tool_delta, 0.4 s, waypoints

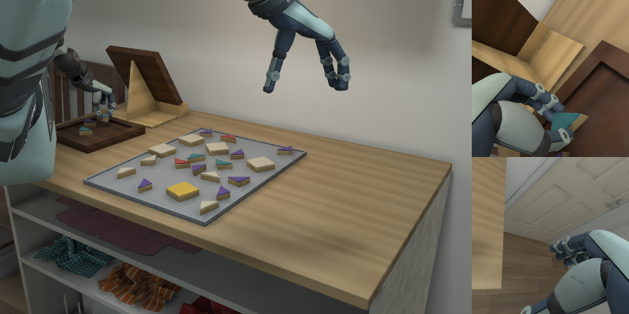R 93 162 661, 0 100 0, 96 0 30, 81, tips 13 -10 103, 18 89 104, 3 90 105, -11 90 102. L -395 441 1407, 1 100 0, -62 0 -79, 17, tips 13 -24 105, 20 -53 106, 6 -54 106, -8 -35 50. Base. Camera 499, 0 38 92, 100 0 0

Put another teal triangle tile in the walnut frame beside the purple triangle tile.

R500500500500500500500 L500501514500502500486t501494499i499503499m500503499r500500500 B500500500
